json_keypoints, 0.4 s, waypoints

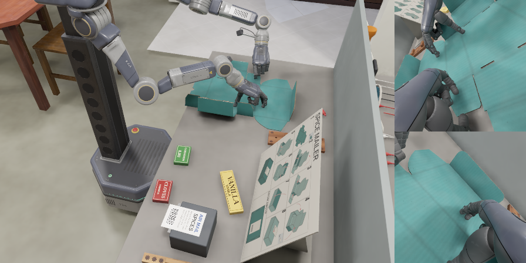R 626 -50 15, 5 1 -100, 97 26 5, 96, tips 16 -13 123, 24 106 124, 6 103 126, -10 40 66, -21 39 59. L 619 169 5, 1 -6 -100, -15 99 -6, 23, tips 16 -21 108, 16 -74 109, 7 -43 74, -10 -40 65, -21 -39 59. Base. Camera 699 -1132 942, -19 67 -72, 97 26 -1
{"right": {"points": [620.1, -51.2, 135.0, 569.7, -65.3, 12.4, 681.7, -35.7, 17.8], "thumb": [15.6, -13.0, 122.8], "index": [23.5, 105.8, 123.9], "middle": [5.7, 102.8, 126.0], "ring": [-9.6, 40.4, 65.8], "little": [-21.3, 39.0, 59.4]}, "left": {"points": [617.4, 176.3, 124.8, 615.3, 190.5, 3.7, 621.8, 148.1, 6.3], "thumb": [15.7, -20.6, 107.6], "index": [16.1, -73.9, 109.5], "middle": [6.5, -43.3, 73.6], "ring": [-10.0, -40.3, 65.0], "little": [-21.3, -39.2, 59.0]}, "base": [0.0, 0.0, 0.000]}

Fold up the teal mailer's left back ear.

{"right": {"points": [621.3, -51.3, 115.0, 569.8, -65.0, -5.1, 673.2, -37.6, -4.9], "thumb": [16.7, 10.2, 127.8], "index": [23.6, 105.9, 123.9], "middle": [6.8, 93.5, 128.1], "little": [-21.5, 39.2, 59.9]}, "left": {"points": [620.3, 175.3, 114.3, 618.0, 193.4, -6.9, 625.3, 144.1, -4.1], "thumb": [15.7, -16.4, 107.5], "index": [16.4, -78.7, 107.7], "middle": [6.5, -43.5, 74.1], "ring": [-10.0, -40.8, 65.1], "little": [-20.6, -38.8, 59.5]}, "base": [0.0, 0.1, 0.000]}
